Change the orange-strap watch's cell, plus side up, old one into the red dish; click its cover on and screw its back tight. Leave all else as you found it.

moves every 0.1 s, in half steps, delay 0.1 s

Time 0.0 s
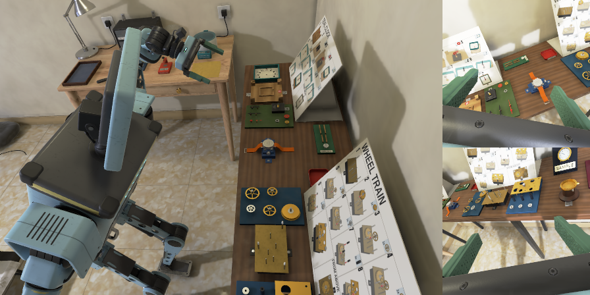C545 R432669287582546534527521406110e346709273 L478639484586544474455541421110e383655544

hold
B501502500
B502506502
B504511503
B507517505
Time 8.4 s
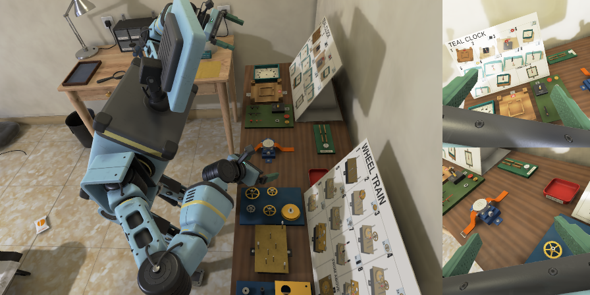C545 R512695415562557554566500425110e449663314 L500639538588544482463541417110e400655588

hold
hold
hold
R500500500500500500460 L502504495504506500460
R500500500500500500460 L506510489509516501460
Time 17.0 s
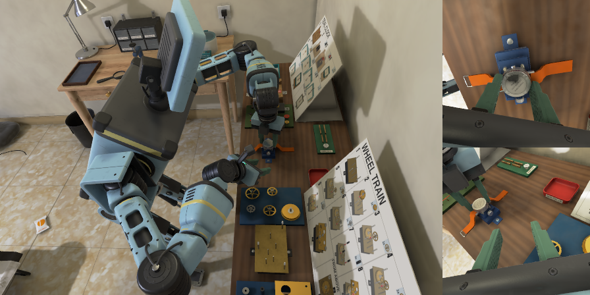C545 R512695414562557554566500425044e449662314 L519711458500600500592500461042e507659534

L500500500500468500500
L500500500500490500510
L500500500500498500508
hold
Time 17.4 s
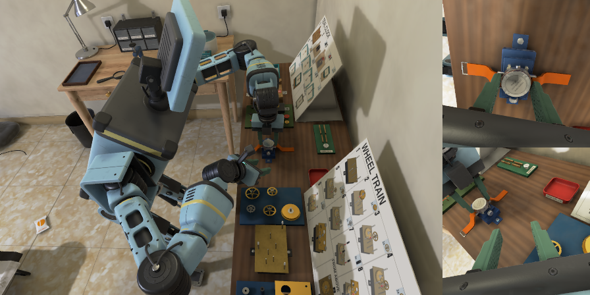C545 R512695414562557554566500425044e449662314 L519711458500600500598500481051e507658534

hold
L500500500500506500500
L500500500500530500500
L500500500500556500500
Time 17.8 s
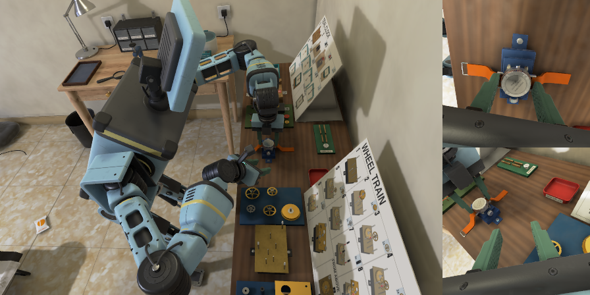C545 R512695414562557554566500425044e449662314 L519711458500600500597500476050e507658534

L500500500500580500500
L500500500500596500500e501502497
L500500500501602502500
L500500500501602502500
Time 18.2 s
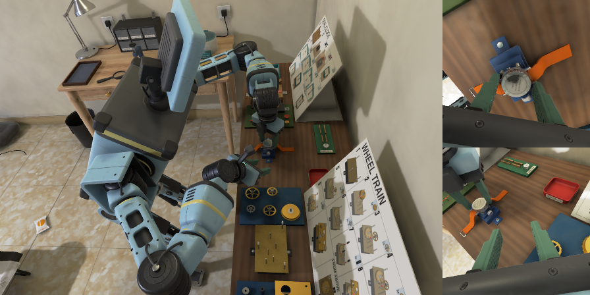C545 R512695414562557554566500425044e449662314 L519712458500600500565500424050e507660534

L500500500500602500500
L500502500500604500500
L500500500500604500500
L500500500500604500500e500502500
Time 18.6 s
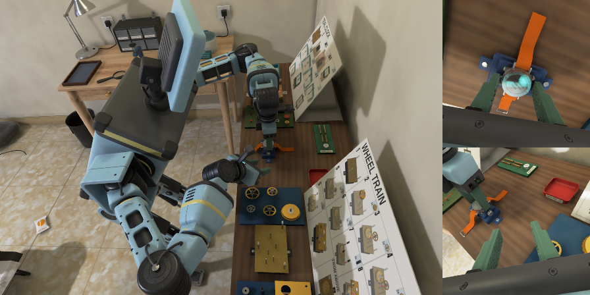C545 R512695414562557554566500425044e449662314 L519711458500600500492500400050e507662534

L500500500500604500500
L500500500501602502500
L500502500501602502500
L500500500500604500500
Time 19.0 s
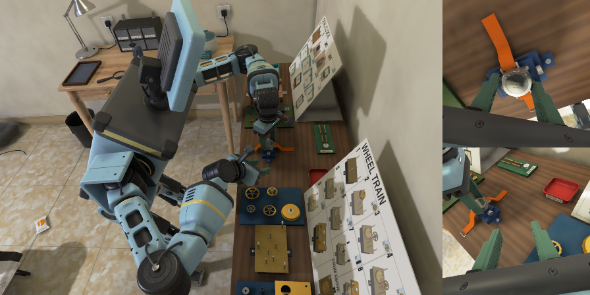C545 R512695414562557554566500425044e449662314 L519712458499600500425500434050e508663534

L500500500500604500500
L500500500500602500500e500500500
L500500500501602502500
L500498500501604502500
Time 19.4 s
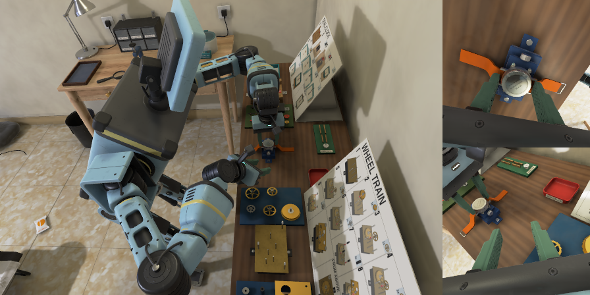C545 R512695414562557554566500425044e449662314 L519712458500600500400500506050e508664533

L500500500500604500500
L500500500500600500500
L500500500500580500500
L500500500500556500500
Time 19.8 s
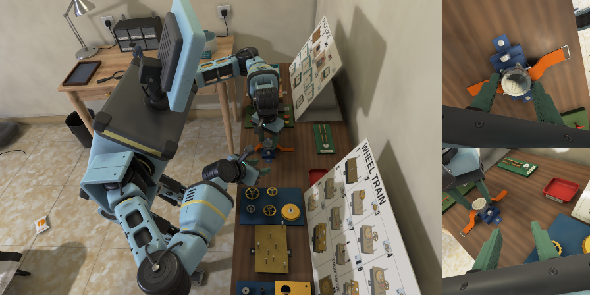C545 R512695414562557554566500425044e449662314 L519711458500600500431500573050e508666533

L500500500501530502500
L500500500501510502500
hold
L500500500500500500460
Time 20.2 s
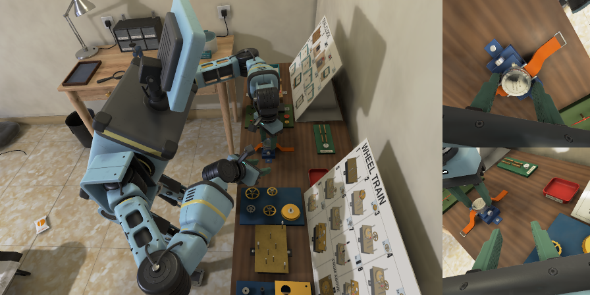C545 R512695414562557554566500425044e449662314 L519711458500600500447499585050e508667533

L500500500500500500460
L500500500500500500460
L500500500500500500490
L500500500500500500490
L500500500500500500490
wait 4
L500500500500470500500
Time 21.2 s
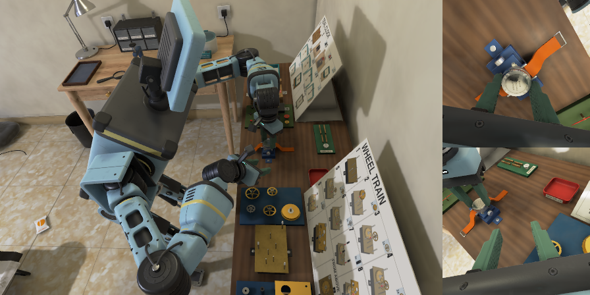C545 R512695414562557554566500425044e449662314 L519711458500600500447499585042e508667533

L500500500499440498500e499490503
L500500500499418498500
L500500500499404498500
L500500500499398498500
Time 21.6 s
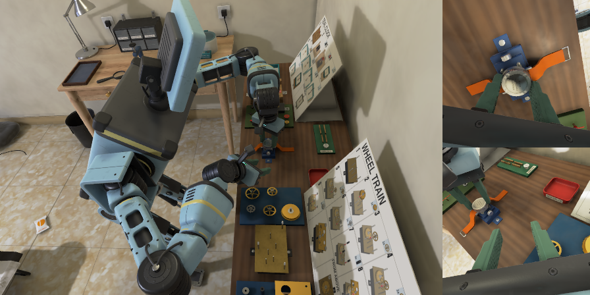C545 R512695414562557554566500425044e449662314 L519711458500600501419499558042e508665533

L500500500499398498500e499492503
L500498500499398498500
L500498500499396498500
L500498500499396498500
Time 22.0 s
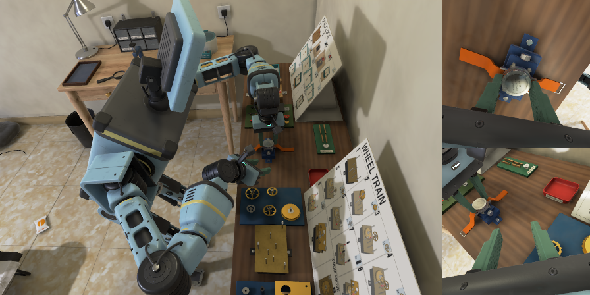C545 R512695414562557554566500425044e449662314 L519711458499600500401499485042e508664533

L502498499501398497500e499490503
L502498499501398497500
L502498499501396497500
L503498501501396497500e498484501
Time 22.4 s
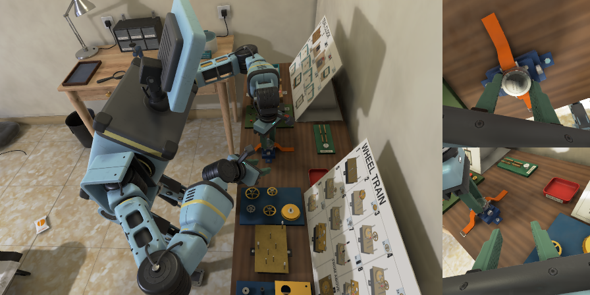C545 R512695414562557554566500425044e449662314 L519711458499600499440499420042e508663534

L503498501501396497500
L503496501502396499500
L503496501502396499500
L503496501502396499500
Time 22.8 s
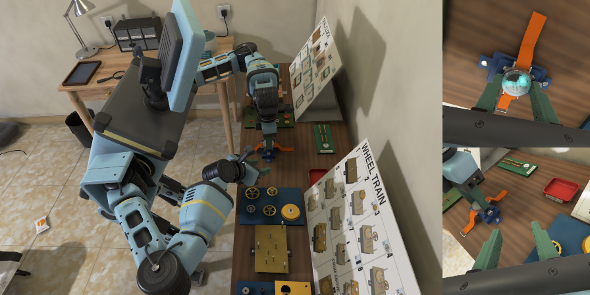C545 R512695414562557554566500425044e449662314 L519711458499600499514499401042e507661534

L503496501502398499500e499484498
L503496501502398499500
L503496501502400499500
L501496504502418499500
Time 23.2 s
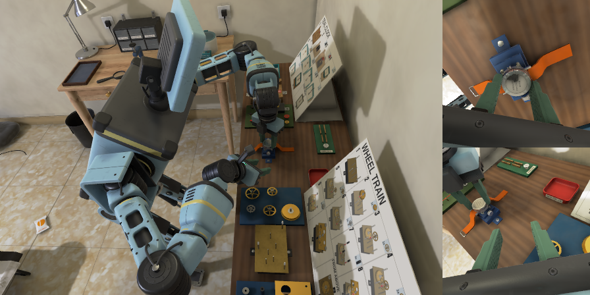C545 R512695414562557554566500425044e449662314 L519711458500600499579499439042e507659534

L501496504502442499500
L501498502500468500500
L500500500500490500500
hold
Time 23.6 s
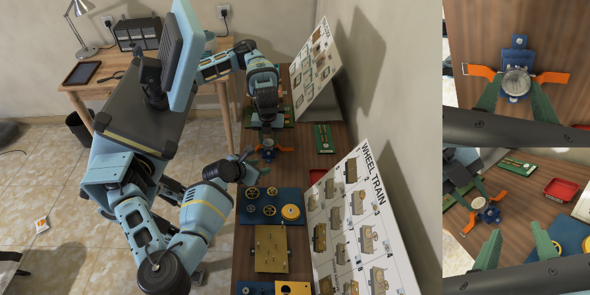C545 R512695414562557554566500425044e449662314 L519711458500600500598500480042e507658534

hold
L500496500
L500492500
L501486502497506499500
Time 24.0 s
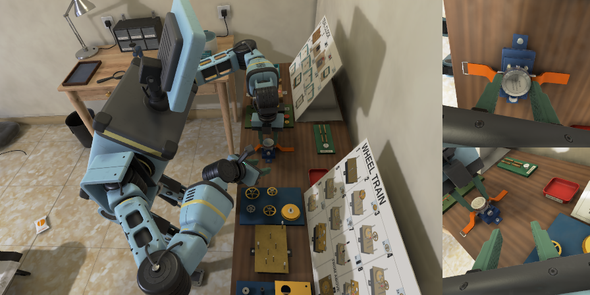C545 R512695414562557554566500425044e449662314 L519710458500600500598500480042e507658534

L504482505496514495500
L507482512492528490500
L509484518488544487500
L512488525485558484500e478506558
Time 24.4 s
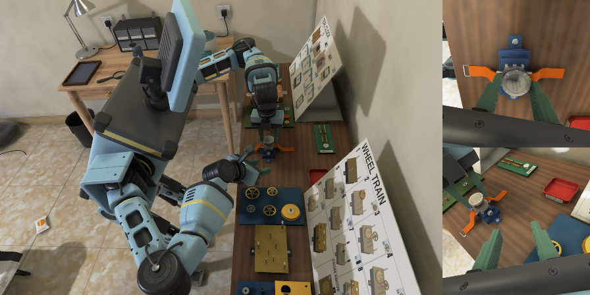C545 R512695414562557554566500425044e449662314 L520707459504600496595495469042e506657537

R501500502 L514490529483566479500e472510565
R501502508 L514492529485568474500e469518568
R502504516500502500500 L514496529487568473500e467518567
R505504528500504500500 L514494529488566470500
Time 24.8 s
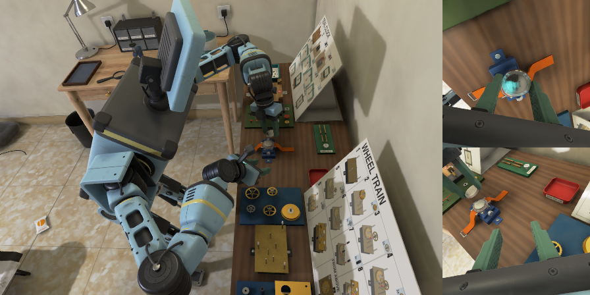C545 R512695415562557554566500425044e449662315 L523705465514597480569476431042e500660551

R506508541500504500500 L514494529490566465500
R508512553500506500500 L514498529491564463500
R510512563500506500500e568506557 L514498529493564462500
R511514571500506500500e572504566 L514500529496562458500
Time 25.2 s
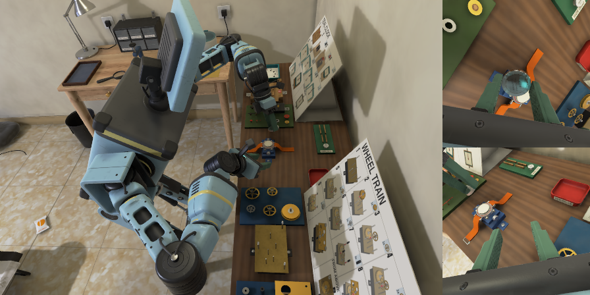C545 R514697423564557552563500422044e459664321 L526704471524590463520458411042e491664565

R512516573501508502500e571506575 L514500529498560453500e446520552
R510514574501508502500e566506577 L512500530498558451500e440516550
R510512574500508500500 L513500532499556449500e441516545
R511516571498508501500 L513506532502552447500e443516540
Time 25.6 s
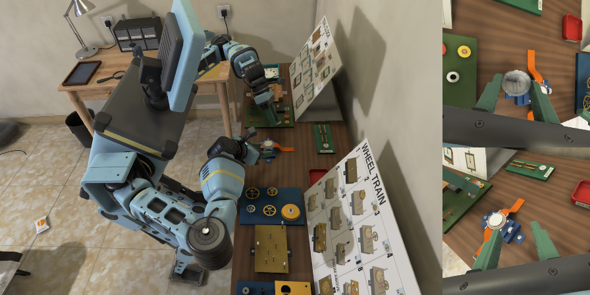C545 R517700439566558548559501419044e474664337 L529703477533579448465459416042e480669576

R511512569500506500500 L512504530504550445500
R509512559500504500500 L511504528504546447500
R505512545500504500500 L510504524502538452500
R506506530500504500500 L507502519503528464500
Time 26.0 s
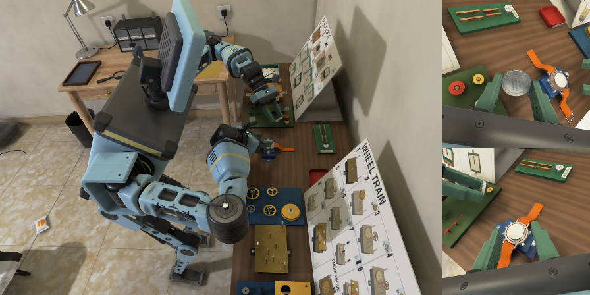C545 R519703454568558545555500417044e484667353 L531705484540565435425483436042e468672584

R504504520 L505502513502518478500
R502500510 L502500506502510488500
R499500503
hold
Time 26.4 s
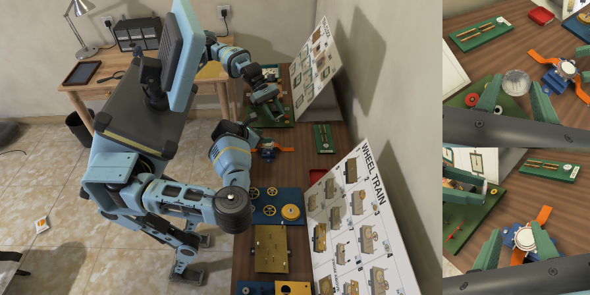C545 R520704459569558544554500416044e487668359 L533705487542557430414500448042e463673587

L499500498
R502500499500500500495
R507502495
R511508491
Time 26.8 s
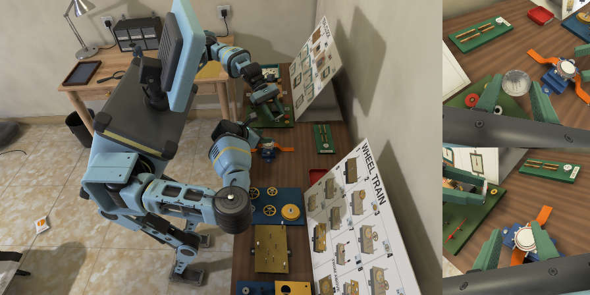C545 R520704459569558544554500416039e486668359 L533705487542558430414500449042e463673587

R513516490
R512520493e498506494
R507520497
R502516499
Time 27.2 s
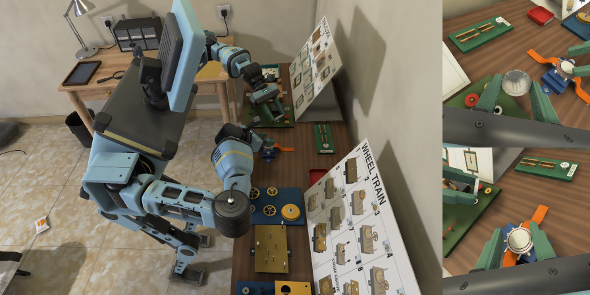C545 R523708457569558544554500416039e486670357 L533705487542558430414500449042e463673587

R500512500
hold
R500502500
R500500500500500500491
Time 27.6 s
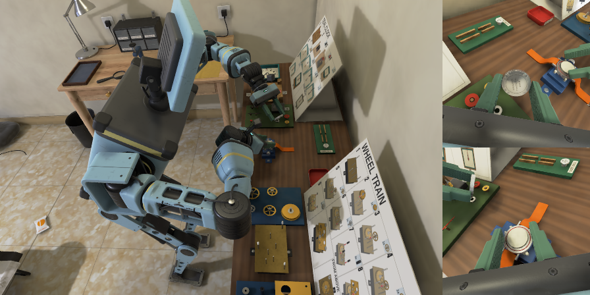C545 R523710457569558544554500416039e486672357 L533705487542558430414500449042e463673587

hold
R500500500500500500491
hold
R500500500500500500491
